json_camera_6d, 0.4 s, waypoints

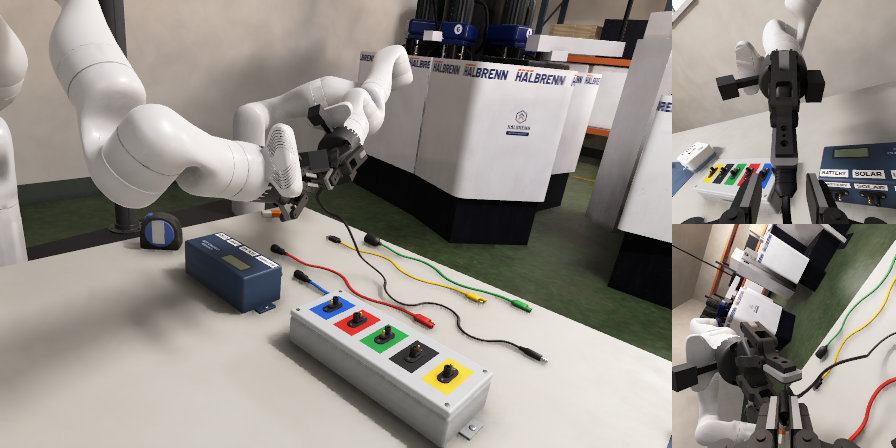R -49 -67 725, 44 0 90, 17 98 -8, 8. L -27 -72 771, -27 56 -78, -88 19 44, 37. Camera 383, 9 -93 -35
{"right": {"position": [-0.049, -0.067, 0.725], "rotation": [0.879, -0.189, -0.437, 0.172, 0.982, -0.080], "gripper": 0.008}, "left": {"position": [-0.027, -0.072, 0.771], "rotation": [-0.398, -0.804, -0.442, -0.878, 0.194, 0.438], "gripper": 0.037}}

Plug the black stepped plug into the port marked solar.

{"right": {"position": [-0.049, -0.067, 0.726], "rotation": [0.879, -0.192, -0.436, 0.175, 0.981, -0.081], "gripper": 0.000}, "left": {"position": [-0.027, -0.072, 0.771], "rotation": [-0.398, -0.804, -0.442, -0.878, 0.194, 0.437], "gripper": 0.000}}
